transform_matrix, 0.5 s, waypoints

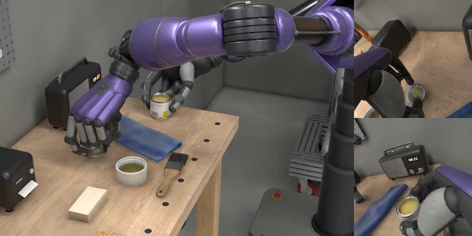R 636 387 45, 6 81 -59, 100 -7 0, 63, tips 27 36 218, 41 124 219, 11 126 219, -18 75 98, -39 73 89. L 720 711 27, -1 -1 -100, -48 -88 1, 31, tips 28 -43 202, 27 -121 204, 11 -79 109, -18 -76 98, -39 -73 89. Camera -31 2022 940, 31 -82 -48, -94 -35 0
right matrix: 0.039 0.998 0.056 0.636 0.585 -0.068 0.808 0.387 0.810 0.001 -0.587 0.045; gripper: 0.063; thumb: 0.027 0.036 0.218; index: 0.041 0.124 0.219; middle: 0.011 0.126 0.219; ring: -0.018 0.075 0.098; little: -0.039 0.073 0.089
left matrix: 0.875 -0.484 -0.008 0.720 -0.484 -0.875 -0.006 0.711 -0.004 0.010 -1.000 0.027; gripper: 0.031; thumb: 0.028 -0.043 0.202; index: 0.027 -0.121 0.204; middle: 0.011 -0.079 0.109; ring: -0.018 -0.076 0.098; little: -0.039 -0.073 0.089

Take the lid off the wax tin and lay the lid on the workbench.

right matrix: 0.040 0.998 0.054 0.636 0.583 -0.067 0.809 0.387 0.811 -0.001 -0.585 0.045; gripper: 0.048; thumb: 0.029 0.077 0.207; index: 0.039 0.104 0.215; middle: 0.010 0.105 0.213; ring: -0.018 0.075 0.097; little: -0.038 0.073 0.089
left matrix: 0.875 -0.483 0.005 0.720 -0.483 -0.875 0.002 0.709 0.003 -0.004 -1.000 0.011; gripper: 0.015; thumb: 0.028 -0.054 0.199; index: 0.029 -0.111 0.201; middle: 0.011 -0.079 0.110; little: -0.038 -0.073 0.089
